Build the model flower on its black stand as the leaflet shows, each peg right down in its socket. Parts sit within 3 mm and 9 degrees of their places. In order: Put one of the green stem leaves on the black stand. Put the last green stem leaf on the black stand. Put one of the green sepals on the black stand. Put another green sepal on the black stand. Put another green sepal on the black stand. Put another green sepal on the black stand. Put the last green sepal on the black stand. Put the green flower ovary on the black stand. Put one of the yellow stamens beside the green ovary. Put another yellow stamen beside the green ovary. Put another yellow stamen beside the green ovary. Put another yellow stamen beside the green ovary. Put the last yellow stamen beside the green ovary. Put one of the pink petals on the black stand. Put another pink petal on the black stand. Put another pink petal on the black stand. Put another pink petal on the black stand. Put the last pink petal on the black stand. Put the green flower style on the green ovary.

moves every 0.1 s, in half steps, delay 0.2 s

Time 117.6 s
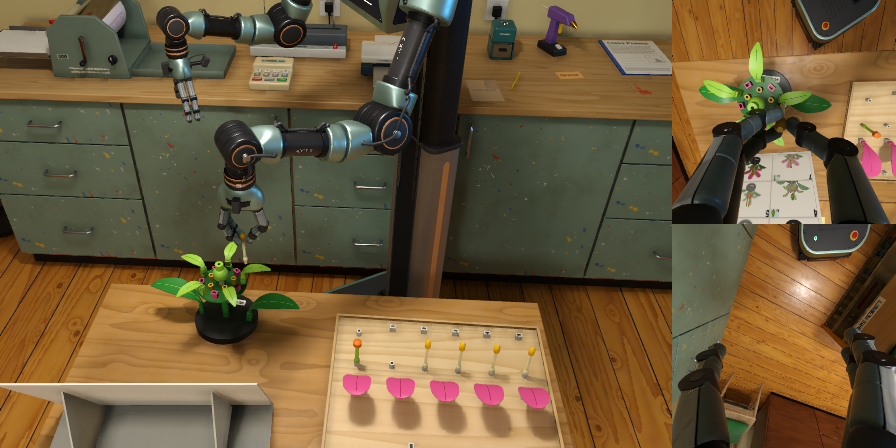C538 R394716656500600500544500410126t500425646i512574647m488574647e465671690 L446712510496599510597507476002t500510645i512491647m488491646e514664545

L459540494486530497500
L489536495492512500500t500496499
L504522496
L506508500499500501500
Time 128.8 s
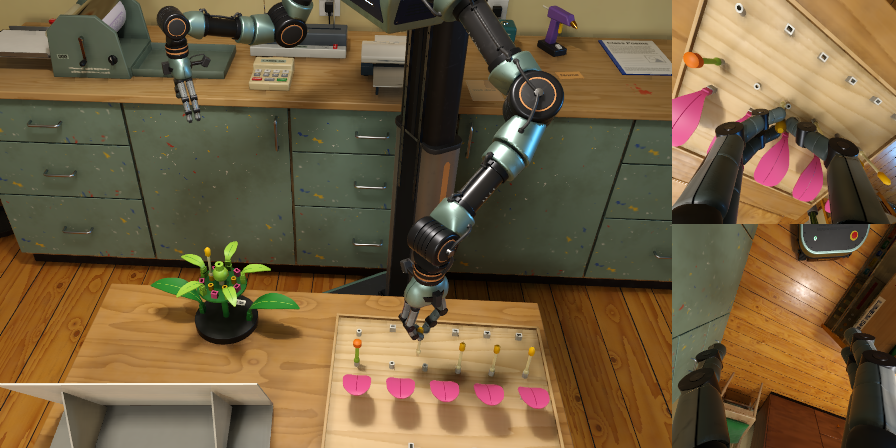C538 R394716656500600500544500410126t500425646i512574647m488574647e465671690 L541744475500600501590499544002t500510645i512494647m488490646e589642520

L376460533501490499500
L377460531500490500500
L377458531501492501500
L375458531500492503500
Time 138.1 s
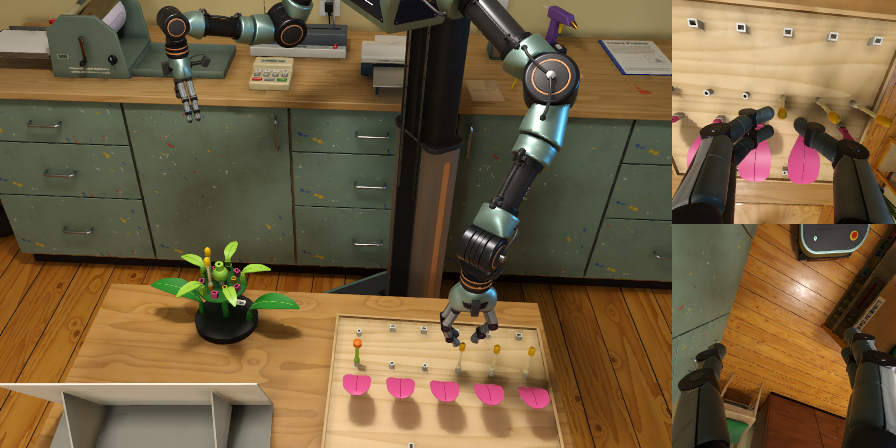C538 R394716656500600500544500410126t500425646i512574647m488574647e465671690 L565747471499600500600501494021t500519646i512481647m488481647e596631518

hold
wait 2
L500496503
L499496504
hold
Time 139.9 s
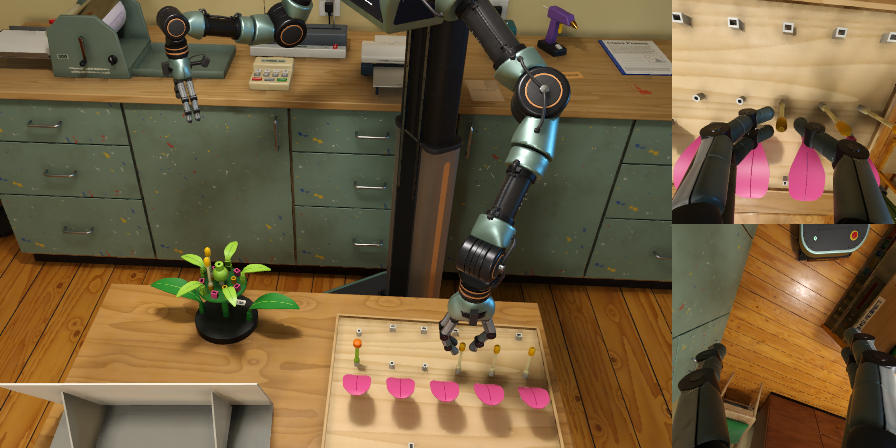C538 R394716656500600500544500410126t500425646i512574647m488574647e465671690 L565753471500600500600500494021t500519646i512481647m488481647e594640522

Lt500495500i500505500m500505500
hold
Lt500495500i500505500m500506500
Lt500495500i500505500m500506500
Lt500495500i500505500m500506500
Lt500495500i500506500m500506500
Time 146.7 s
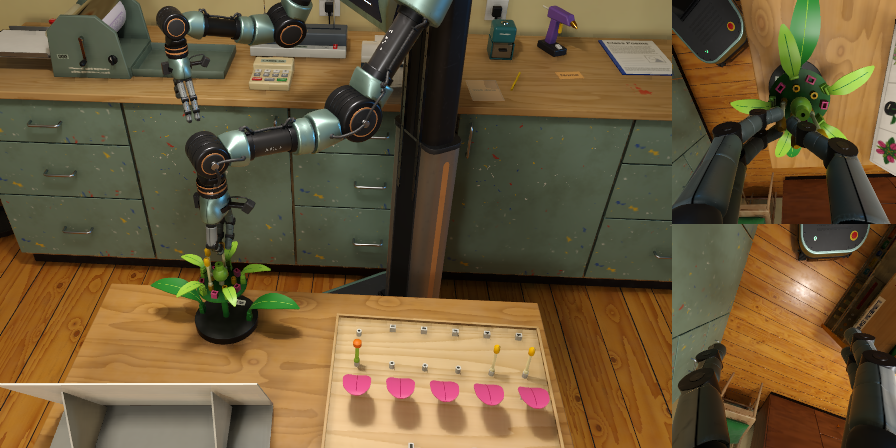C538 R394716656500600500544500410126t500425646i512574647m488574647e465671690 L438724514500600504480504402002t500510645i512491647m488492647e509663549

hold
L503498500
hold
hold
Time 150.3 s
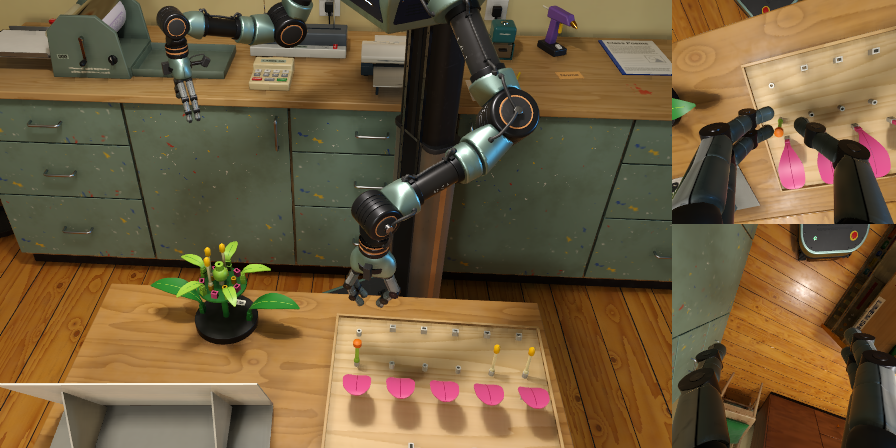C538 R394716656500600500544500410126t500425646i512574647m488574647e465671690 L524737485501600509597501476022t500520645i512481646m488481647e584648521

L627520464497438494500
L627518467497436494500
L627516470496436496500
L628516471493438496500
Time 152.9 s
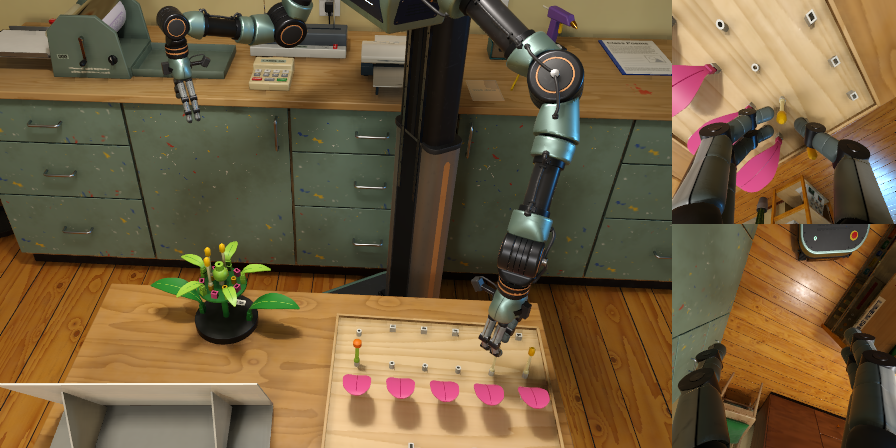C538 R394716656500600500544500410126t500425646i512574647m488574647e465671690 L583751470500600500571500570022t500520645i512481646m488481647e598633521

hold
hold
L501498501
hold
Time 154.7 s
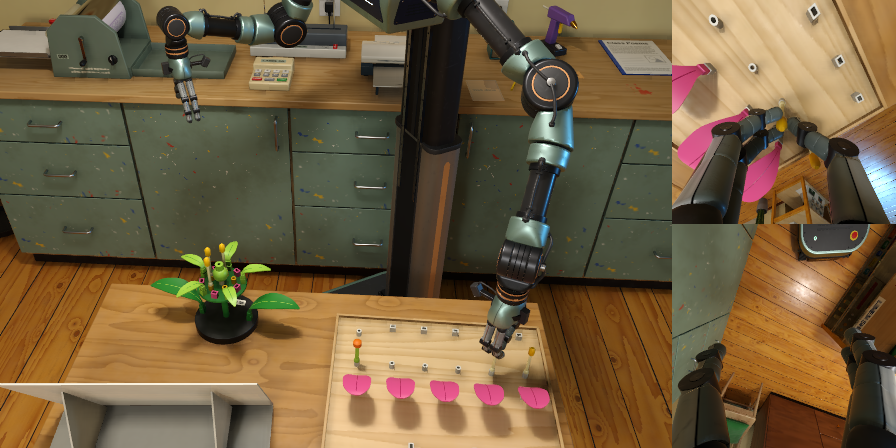C538 R394716656500600500544500410126t500425646i512574647m488574647e465671690 L583753470500600500571500570002t500511645i512490647m488492647e597636522

Lm500503499
hold
L500494503
L501480501
L500466503
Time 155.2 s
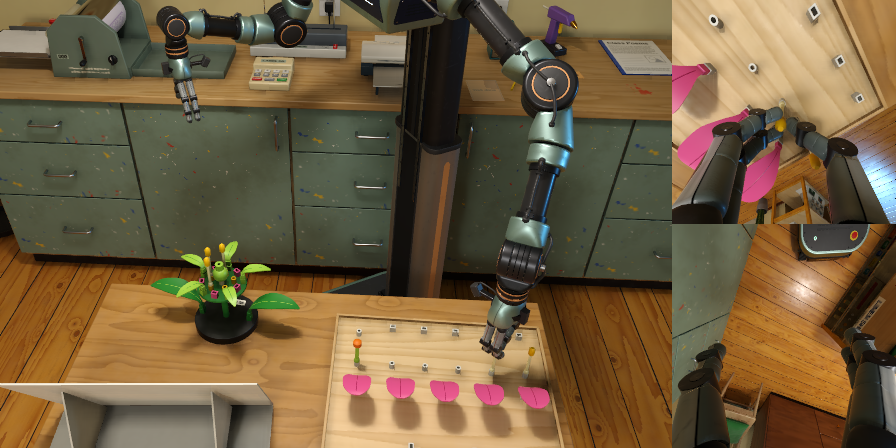C538 R394716656500600500544500410126t500425646i512574647m488574647e465671690 L582753470500600500571500570002t500510645i512490647m488492647e597636522

L489466506500498500500
L472472506503494500500
L438474507508486500500
L405474508513480498500
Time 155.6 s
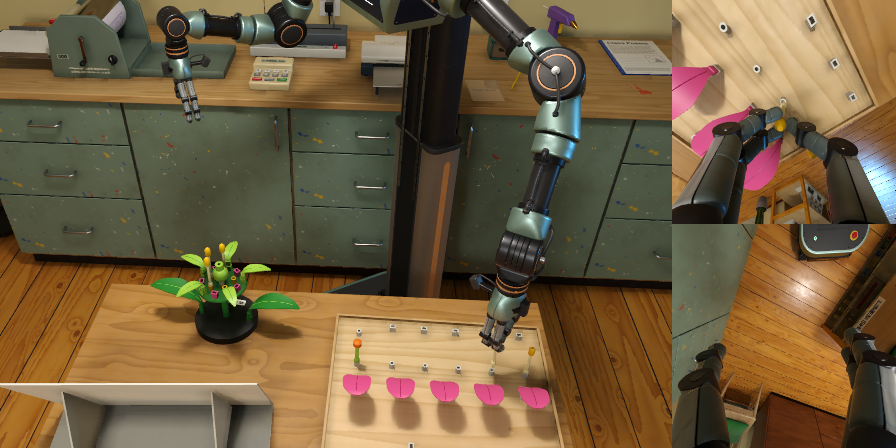C538 R394716656500600500544500410126t500425646i512574647m488574647e465671690 L581748470500600500570500571002t500510645i512490647m488492647e598629518

L383474512511474497500
L373470513508472494500
L374470520506470494500i500505498
L372472526503470494500
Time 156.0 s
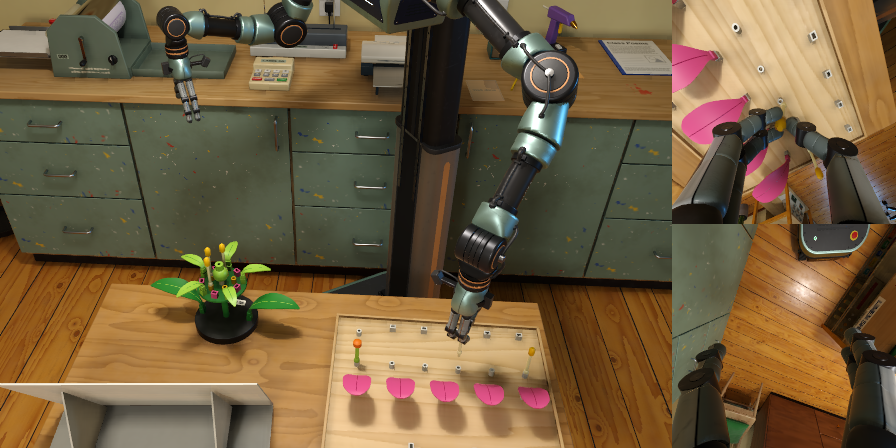C538 R394716655500600500544500410126t500425646i512574647m488574647e465671689 L560743472501600508559493581001t500510645i512490647m488492647e594630515

L373476533499470496500
L370476536497468497500
L373476536497468500500
L372474534497468500500
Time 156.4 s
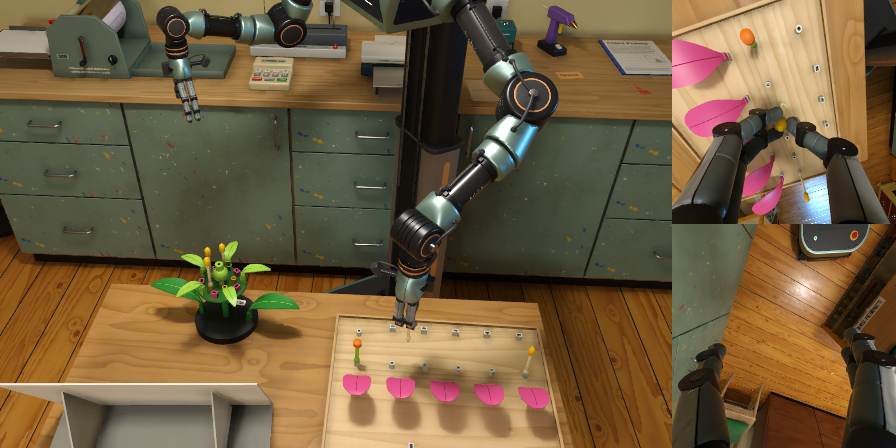C538 R394716656500600500544500410126t500425646i512574647m488574647e465671690 L534737477503599510539490591001t500510645i512491647m488492647e587641517

L375470534496468499500
L376468533497468497500
L375466537499468499500
L375464540499468499500
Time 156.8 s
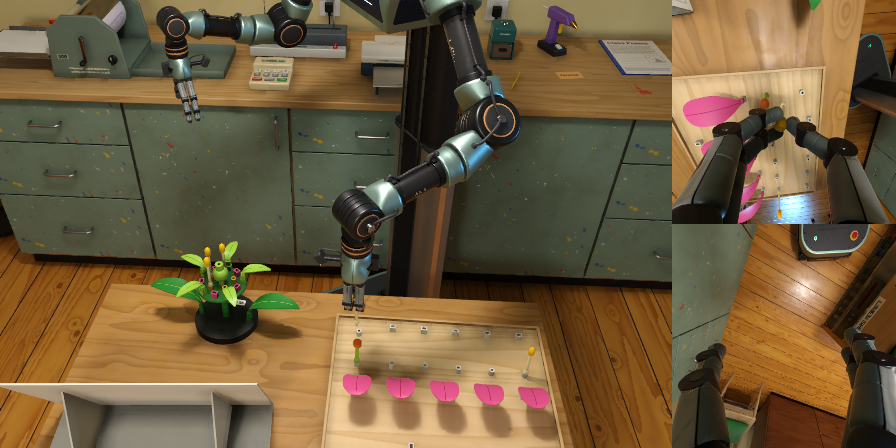C538 R394716656500600500544500410126t500425646i512574647m488574647e465671690 L503731484502600508514492599001t500510645i512491647m488492647e567658524

L379464541497470497500
L376464544494470497500
L380466543494470497500
L380466540493468499500
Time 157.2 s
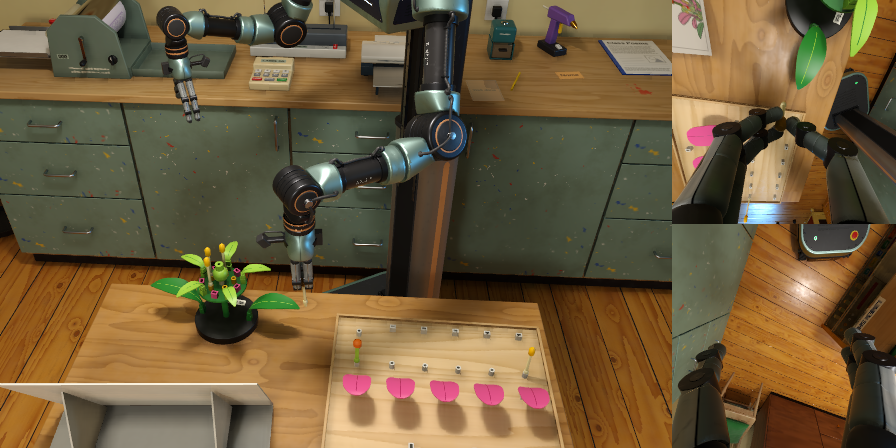C538 R394716656500600500544500410126t500425646i512574647m488574647e465671690 L477724492502600506491494599001t500510645i512491647m488492647e543666532

L377466537492468500500
L382468536492470500500
L399480530490474502500
L420494525490480502500
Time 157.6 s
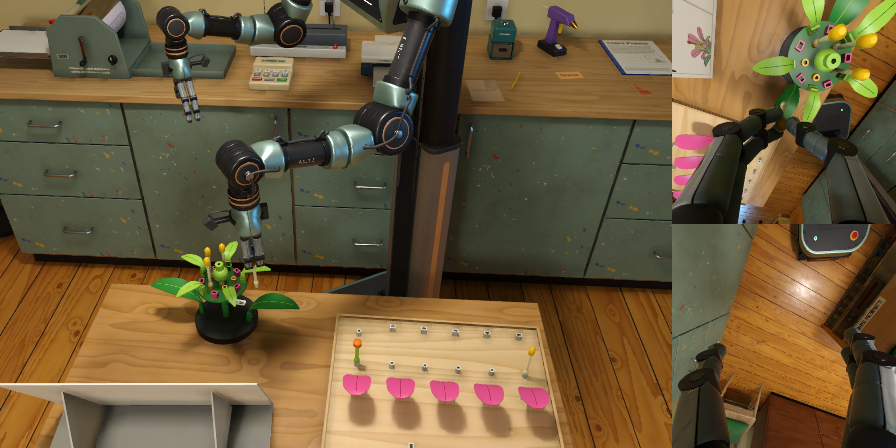C538 R394716656500600500544500410126t500425646i512574647m488574647e465671690 L454718499502600503471498596001t500510645i512491647m488492647e524665538

L456512516494488500500
L485522507
hold
L504504499
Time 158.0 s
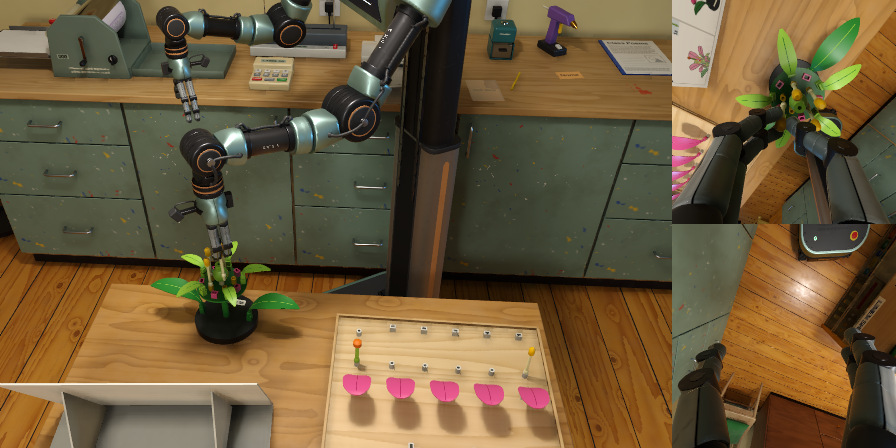C538 R394716656500600500544500410126t500425646i512574647m488574647e465671690 L439719503502600498459503591001t500510645i512491647m488492647e508660544

hold
L501500501
hold
hold
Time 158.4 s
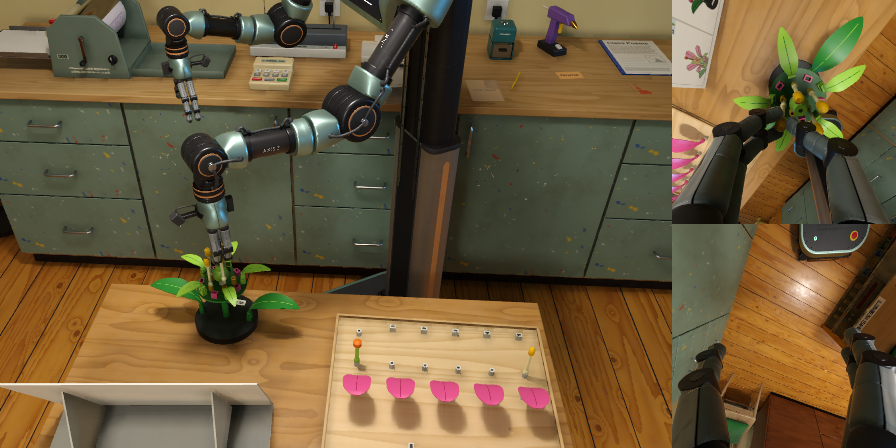C538 R394716656500600500544500410126t500425646i512574647m488574647e465671690 L439720503502600498459503591001t500510645i512491647m488492647e507660544

hold
hold
hold
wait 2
L504498499
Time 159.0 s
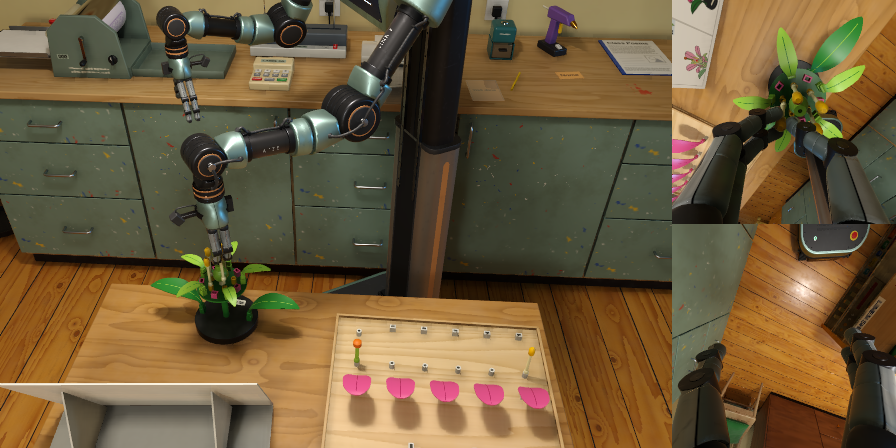C538 R394716656500600500544500410126t500425646i512574647m488574647e465671690 L439720503502600498459503591001t500510645i512491647m488492647e507660544

hold
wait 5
L503498500497500503500m500501500
L503500500494500506500
L504502501
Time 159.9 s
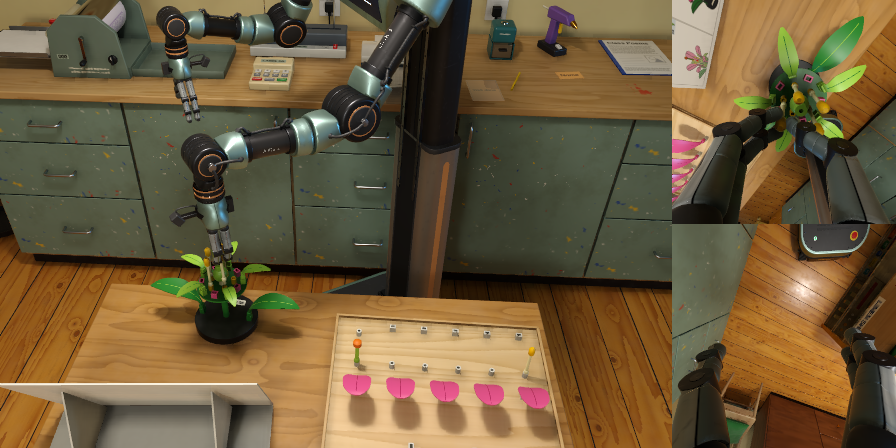C538 R394716656500600500544500410126t500425646i512574647m488574647e465671690 L439720503502600498459503591001t500510645i512491647m488492647e508660544

L504504504497500503500
L503504503i500504498m500504498
L504506501
L504508501
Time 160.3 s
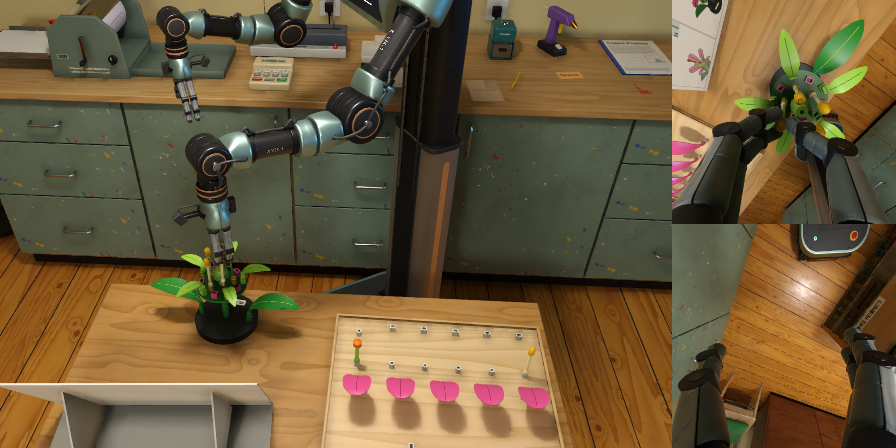C538 R394716656500600500544500410126t500425646i512574647m488574647e465671690 L439721503499600495459504591002t500510645i512491647m488492647e510662545

L503508500
L503508500
L503508500
L501508501
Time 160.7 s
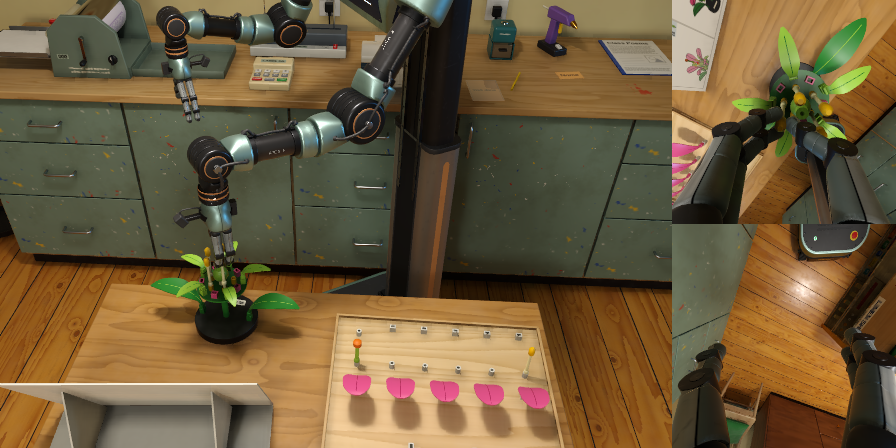C538 R394716656500600500544500410126t500425646i512574647m488574647e465671690 L440723503499600495459504591001t500510645i512491647m488493646e510662545

L501508501
L501504501
Lm500502499
hold
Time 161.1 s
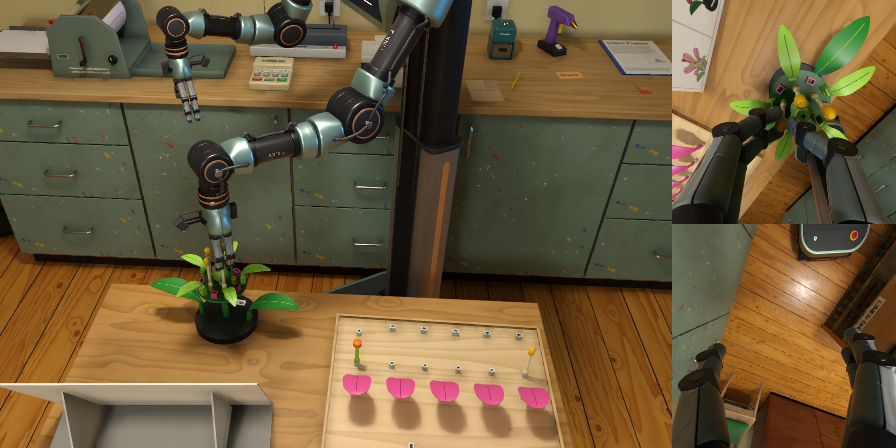C538 R394716656500600500544500410126t500425646i512574647m488574647e465671690 L440725503499600495459504591001t500510645i512491647m488493646e510662545

L503500500
hold
Lt500498499i500502499m500501500
Lt500501500i500500501m500500501
Lt500502500i500499500m500498500
Lt500503500i500497500m500497500
Lt500504500i500496500m500496500
Lt500507500i500491500m500490500
Lt500506500i500491500m500489500
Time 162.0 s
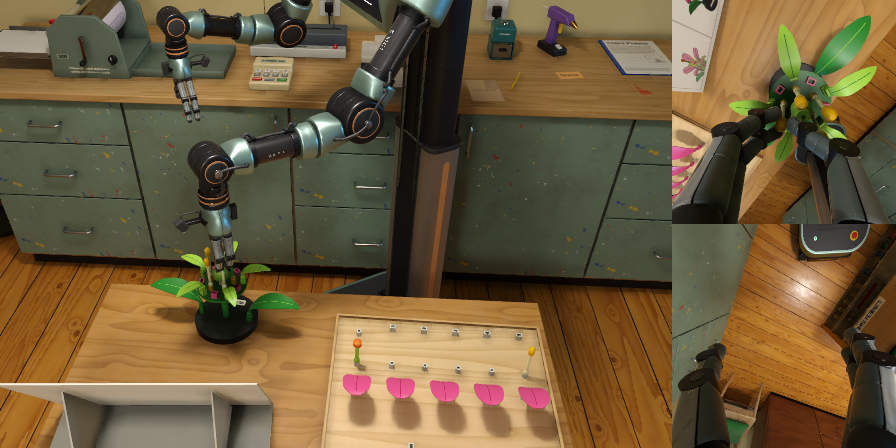C538 R394716656500600500544500410126t500425646i512574647m488574647e465671690 L440725503499600495459504591004t500512645i512489647m488492647e510662545

Li500495500m500493500
Lt500502500
Li500501500
L503490503
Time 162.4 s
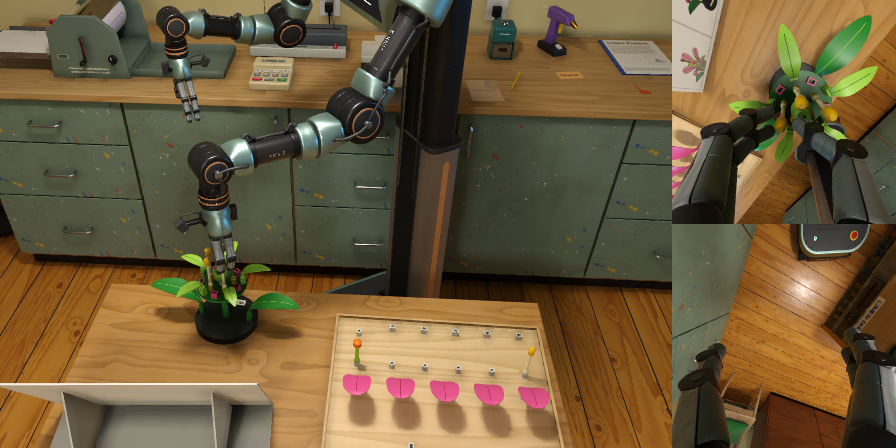C538 R394716656500600500544500410126t500425646i512574647m488574647e465671690 L440726503499600495459504591020t500518645i512481647m488482647e510662545

L503476503
L507466501500498500500
L517466497503496500500
L539478491504490499500
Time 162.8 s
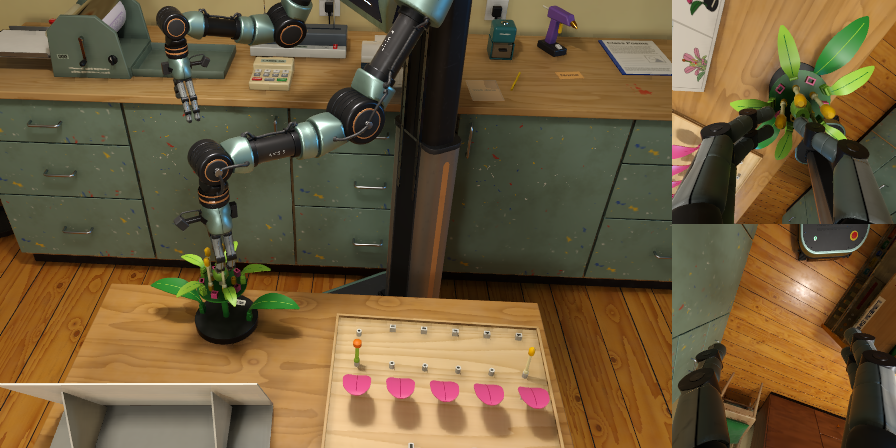C538 R394716656500600500544500410126t500425646i512574647m488574647e465671690 L440724503499600495459504591021t500519645i512482647m488481647e510662546

L569496481506480500500
L597512475508474500500
L618522470508470500500
L624526470507468498500
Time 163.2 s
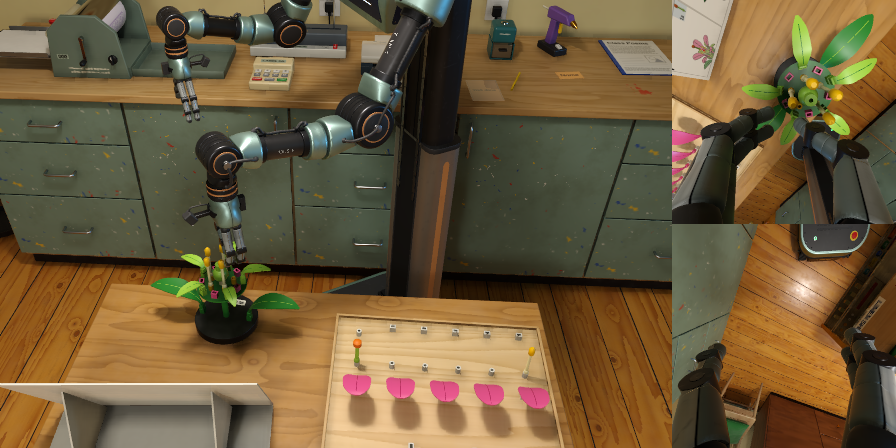C538 R394716656500600500544500410126t500425646i512574647m488574647e465671690 L447719501499600497452502588021t500519645i512482647m488481647e517665543

L630528467508464497500
L625526466508464497500
L623526463506462497500
L624526461503462497500
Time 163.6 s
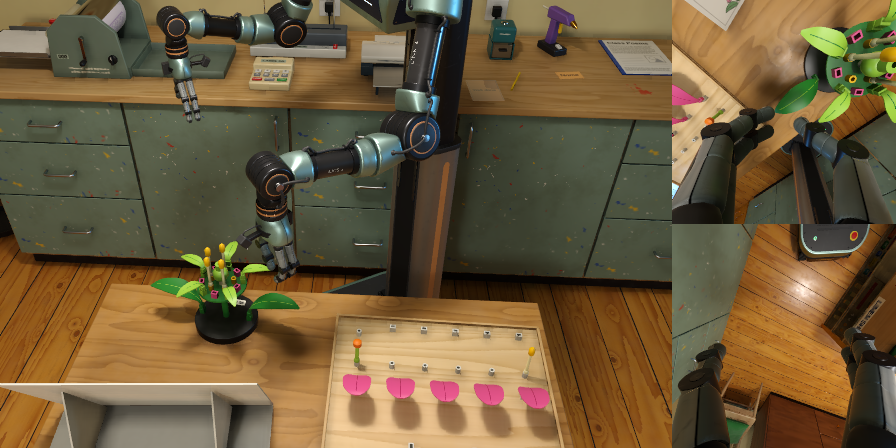C538 R394716656500600500544500410126t500425646i512574647m488574647e465671690 L472725495500600503433498574021t500519645i512482647m488481647e540668535

L627526461503462497500
L624526464504462496500
L624524467504464496500
L625520469503464494500
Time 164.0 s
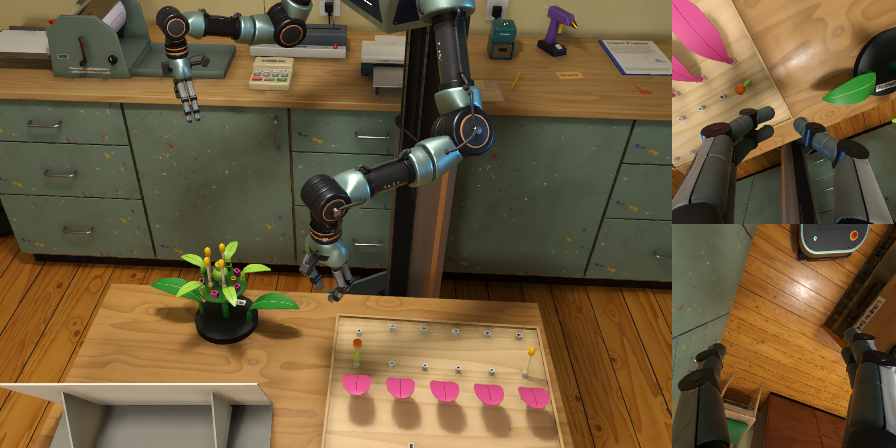C538 R394716656500600500544500410126t500425646i512574647m488574647e465671690 L498731487501600506415498553021t500519645i512482647m488481647e565661526

L628520469503464494500
L625518471503464494500
L628518471501462496500
L628518471500462494500
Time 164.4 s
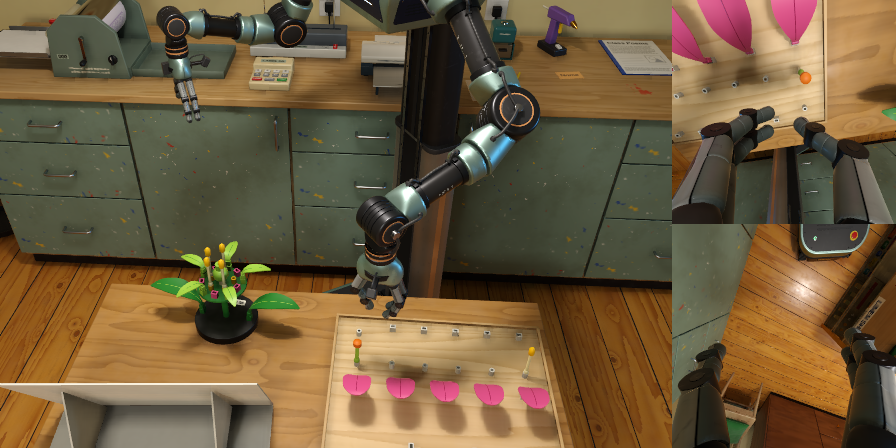C538 R394716656500600500544500410126t500425646i512574647m488574647e465671690 L524736480503600509404500529021t500519645i512482647m488481647e582647520

L630518473499462496500
L631514474499464496500
L628510477496464496500
L627506478494464497500
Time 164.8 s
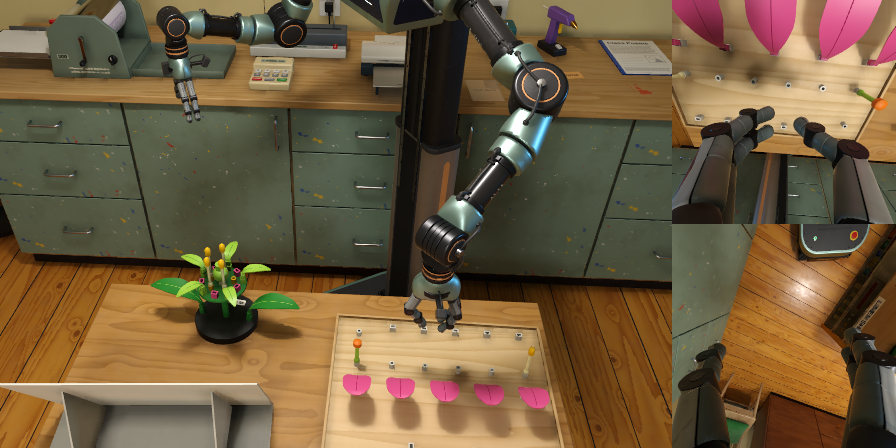C538 R394716656500600500544500410126t500425646i512574647m488574647e465671690 L551740474504599510400504501021t500519645i512482647m488481647e591634516

L630506481493464499500
L624508484490466499500
L616514490489468500500
L592516497489472503500
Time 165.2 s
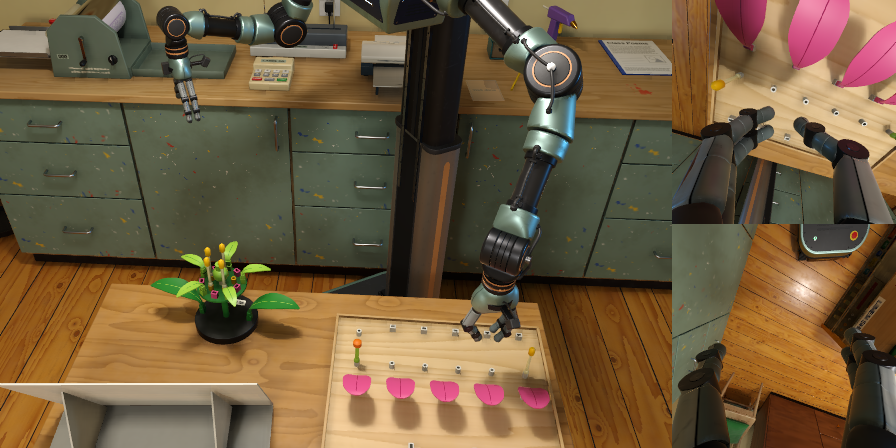C538 R394716656500600500544500410126t500425646i512574647m488574647e465671690 L578742469503600508403505475021t500519645i512482647m488481647e596626515

L559516502492480503500
L530510504494490503500
hold
L503498503
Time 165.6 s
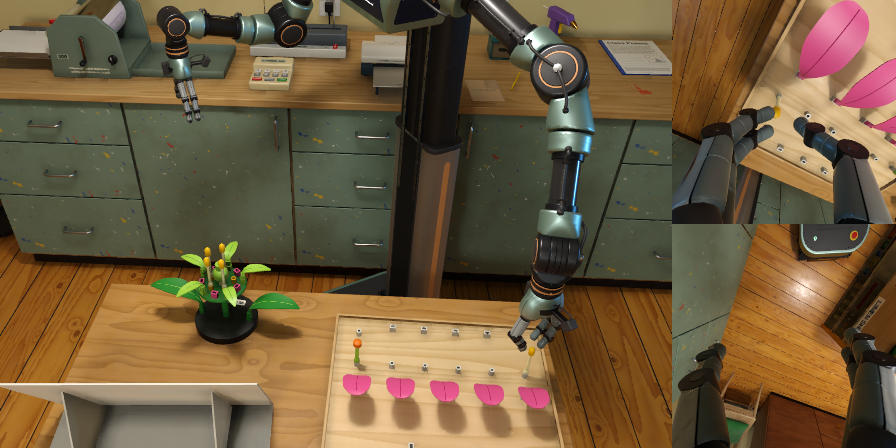C538 R394716656500600500544500410126t500425646i512574647m488574647e465671689 L598746467500600501411500455021t500519645i512482647m488481647e600628519

L500498503
hold
hold
hold
